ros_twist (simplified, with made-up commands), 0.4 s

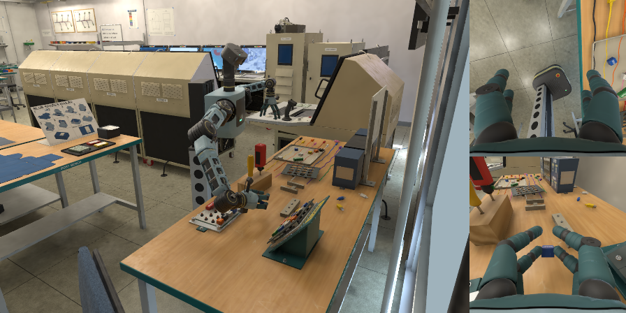R 335 -514 84, 47 83 -31, 87 -50 0, 14, tips 19 -15 131, 19 15 131, -19 16 131, -19 -16 131. L 201 470 197, 0 0 -100, 86 -50 0, 112, tips 19 66 131, 19 -66 131, -19 -66 131, -19 66 131. Base. Camera 535 -1678 703, -25 90 -35, 97 26 -1

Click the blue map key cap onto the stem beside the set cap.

right_twist: {linear: {x: 0.001, y: 0.002, z: -0.075}, angular: {x: -0.01, y: -0.02, z: -0.02}}
right_gripper: {position: 0.013}
right_thumb: {thumb_x: 0.000, thumb_y: 0.000, thumb_z: 0.000}
right_index: {index_x: 0.000, index_y: 0.000, index_z: 0.000}
right_middle: {middle_x: 0.000, middle_y: -0.003, middle_z: 0.000}
right_ring: {ring_x: 0.000, ring_y: 0.000, ring_z: 0.000}
left_twist: {linear: {x: 0.000, y: 0.000, z: 0.000}, angular: {x: 0.00, y: 0.00, z: 0.00}}
left_gripper: {position: 0.112}
left_thumb: {thumb_x: 0.000, thumb_y: 0.000, thumb_z: 0.000}
left_index: {index_x: 0.000, index_y: 0.000, index_z: 0.000}
left_middle: {middle_x: 0.000, middle_y: 0.000, middle_z: 0.000}
left_ring: {ring_x: 0.000, ring_y: 0.000, ring_z: 0.000}
cmd_vel: {linear: {x: 0.000, y: 0.000}, angular: {z: 0.000}}
